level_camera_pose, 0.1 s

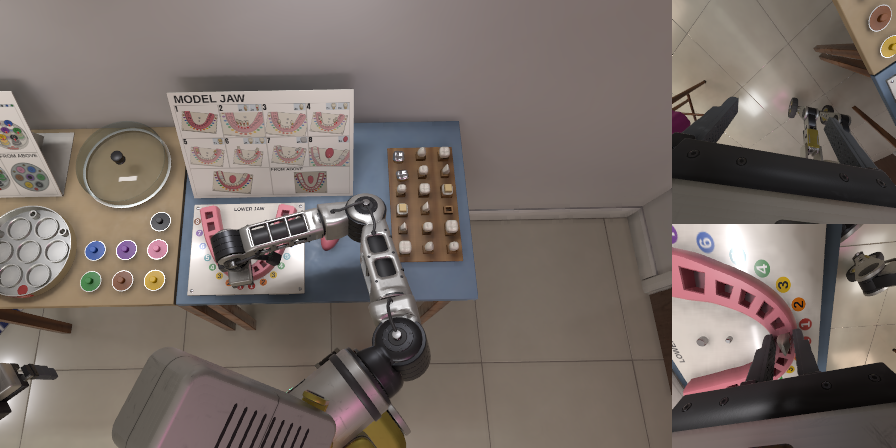R -229 1159 273, 0 100 0, 17 0 -99, 23. L -591 948 -10, 0 100 0, 79 0 61, 110. Base. Camera 1207, -1 95 32, 100 1 0
R443790318500600500517500401023 L352737248500600500579500561110 B500500500

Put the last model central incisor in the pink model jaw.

R443788318500600500517500401030
